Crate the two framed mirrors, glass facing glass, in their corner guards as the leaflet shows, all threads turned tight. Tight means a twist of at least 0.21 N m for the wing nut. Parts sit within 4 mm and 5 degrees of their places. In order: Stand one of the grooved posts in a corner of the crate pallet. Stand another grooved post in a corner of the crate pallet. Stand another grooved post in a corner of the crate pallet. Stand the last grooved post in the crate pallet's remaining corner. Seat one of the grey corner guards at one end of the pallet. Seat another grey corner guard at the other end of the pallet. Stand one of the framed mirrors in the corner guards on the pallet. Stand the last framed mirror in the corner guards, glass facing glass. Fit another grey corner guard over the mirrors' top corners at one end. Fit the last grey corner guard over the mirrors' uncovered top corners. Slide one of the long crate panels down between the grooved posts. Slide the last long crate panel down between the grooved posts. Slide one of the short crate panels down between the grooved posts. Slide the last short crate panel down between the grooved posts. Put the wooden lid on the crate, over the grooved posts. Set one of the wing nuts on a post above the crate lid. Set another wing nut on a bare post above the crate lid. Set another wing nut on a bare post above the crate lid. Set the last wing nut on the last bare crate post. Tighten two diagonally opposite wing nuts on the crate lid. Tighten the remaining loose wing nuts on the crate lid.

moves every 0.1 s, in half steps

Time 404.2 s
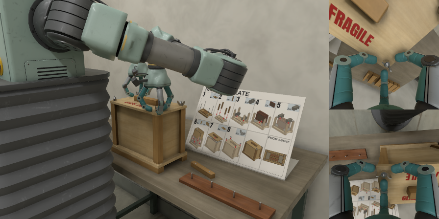C516 R495562466500600500472500596038t500471633i523512632m477513632e538523414 L473561532500600500412500452041t500534633i522487633m477487633e412474551

R498498499500394500500t500504499i500501500 L497500501500394500500t500501499
R496498499500374500500t500502500 L496498500500376500500t500494499
R494496498500364500500 L496498499500366500500t500492500
R495496496500360500500 L496498500502364501500i501499500
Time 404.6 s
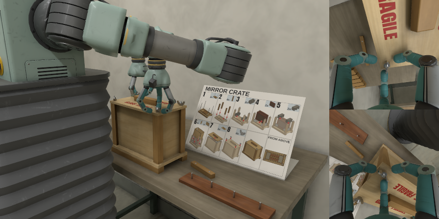C516 R495562466500600500414500551037t500473633i523513632m477513632e540516414 L473562532500600500469499405038t500529633i522487633m477487633e411476552

R497496497500360500500 L496498499502362501500
R499498497500360500500 L496496499503362499500t500498500
R499498497500360500500 L497496497501362498500
R499498497500358500500 L495498496501362498500
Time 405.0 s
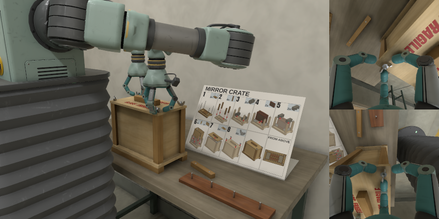C516 R495562465500600500405500468037t500473633i523513632m477513632e542507414 L473562532500600500550500413037t500527633i523487633m477487633e409479553

R499496497500358500500 L495498496500362500500
R499496497502358501500 L496498499500362500500
R499498497502360501500 L497498497500362500500
R500498496500368500500 L497498497500360500500
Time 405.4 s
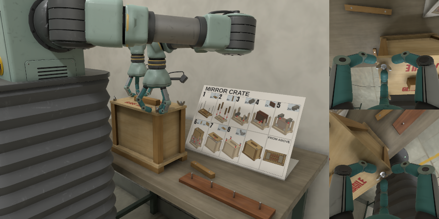C516 R495562465500600500463500407037t500473633i523513632m477513632e543499414 L473562532500600500598500480037t500526633i523487633m477487633e408483554

R499498497500408500500 L498496495500362500500
R499496497500452500500 L499498497500370500500
R498498499 L499498497500408500500
hold
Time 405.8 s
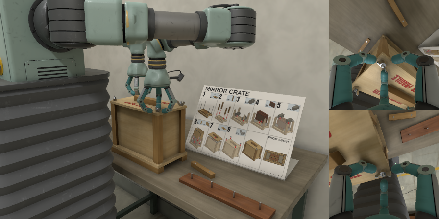C516 R495562465500600500493500400037t500473633i523513632m477513632e543495414 L473562531500600499588500548037t500526633i523487633m477487633e408487555

hold
hold
hold
R498496499t500505500i496498500m504498500 L493496497t500495500i496503500m505502500
R498496499500502500500 L488496498500504500500
